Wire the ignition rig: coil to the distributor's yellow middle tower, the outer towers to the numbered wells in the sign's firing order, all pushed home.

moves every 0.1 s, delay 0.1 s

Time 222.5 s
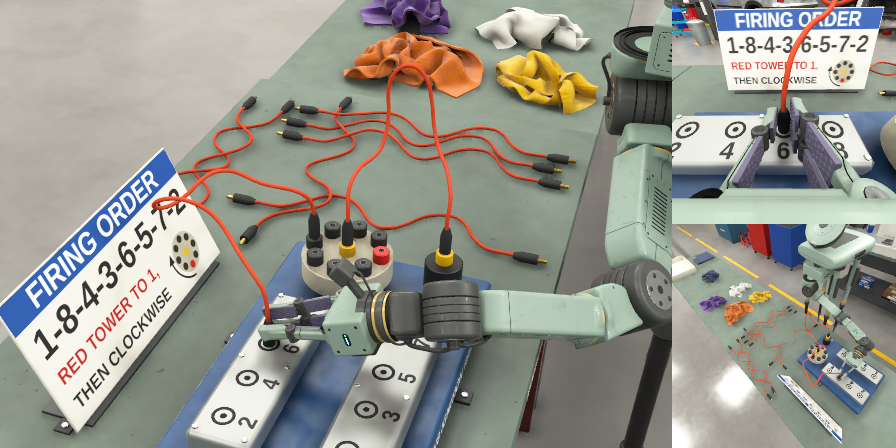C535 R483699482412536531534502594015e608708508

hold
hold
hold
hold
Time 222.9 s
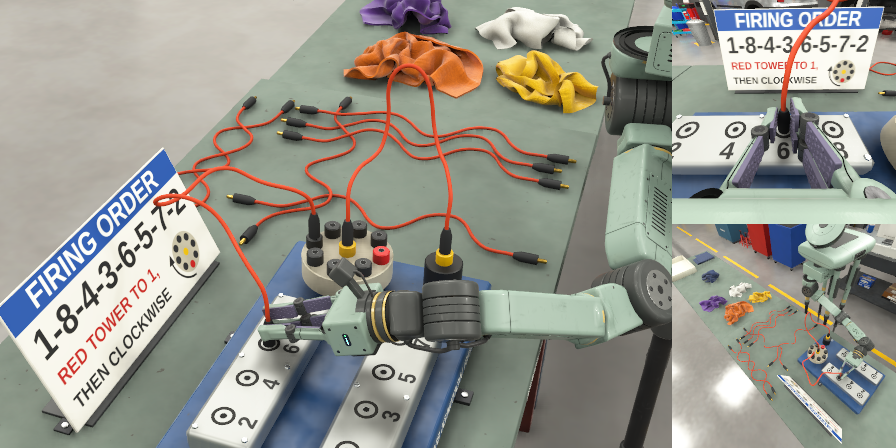C535 R483699482412536531534502594015e608708508

hold
hold
hold
hold
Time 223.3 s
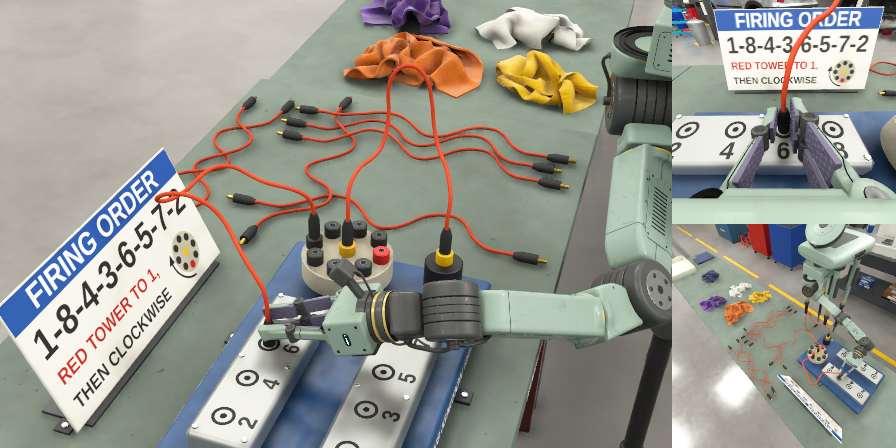C535 R483699482412536531534502594015e608708508

hold
hold
hold
hold
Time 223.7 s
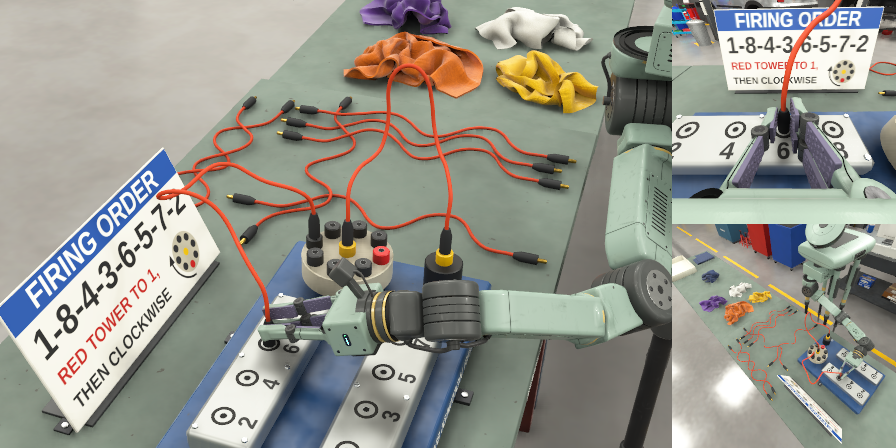C535 R483699482412536531534502594015e608708508

hold
hold
hold
hold
